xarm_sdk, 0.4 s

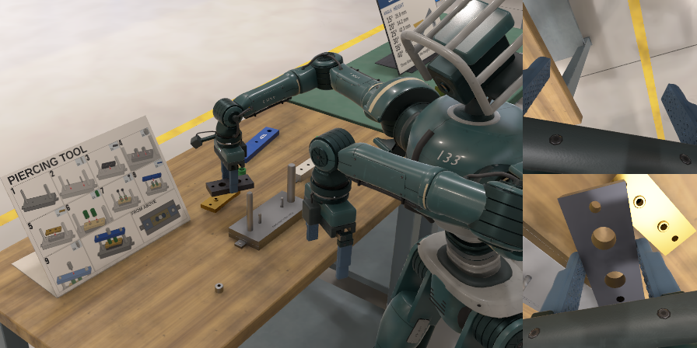R 374 -506 87, 0 -1 -100, 1 -100 1, 50. L 401 116 299, 0 0 -100, 0 100 0, 110. Base. Camera 874 1005 1052, -31 -80 -51, -93 36 0
right.set_servo_cartesian([374.1, -506.0, 86.7, 179.7, 0.0, 0.7])
right.set_gripper_position(384)
left.set_servo_cartesian([400.8, 115.7, 299.3, 180.0, 0.0, -179.9])
left.set_gripper_position(850)
base.move(0.0, 0.0, 0.0)

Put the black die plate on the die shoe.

right.set_servo_cartesian([331.8, -450.3, 99.2, 179.7, -0.2, 28.0])
right.set_gripper_position(308)
left.set_servo_cartesian([400.4, 116.3, 299.4, 180.0, 0.1, -179.9])
